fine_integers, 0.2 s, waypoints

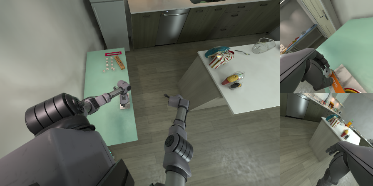R 617 89 208, 0 0 -100, 100 0 0, 96, tips 15 -12 123, 26 105 124, 5 106 125, -16 106 122, -40 102 103. L 234 385 109, -1 1 -100, 57 82 0, 30, tips 14 -24 124, 22 -68 125, 5 -68 126, -12 -42 57, -28 -39 51. Base. Camera 195 48 1030, 24 33 -92, 81 -59 0
61686,8906,20752,-22211,-22212,-8,9600,1501,-1206,12306,2592,10544,12443,500,10635,12532,-1610,10620,12173,-3973,10203,10318,23357,38475,10902,-9302,-29933,-74,2952,1428,-2352,12397,2238,-6833,12539,500,-6775,12559,-1168,-4211,5675,-2759,-3946,5148,0,0,0

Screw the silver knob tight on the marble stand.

61659,8903,20745,-22215,-22215,-2,9600,1499,-1201,12307,2592,10539,12445,500,10631,12533,-1610,10615,12175,-3972,10200,10320,23307,38384,11002,-2062,-31350,-3,3606,1528,-2152,12397,2304,-7177,12543,500,-7262,12563,-1169,-4011,6375,-2768,-3881,5475,8,5,0
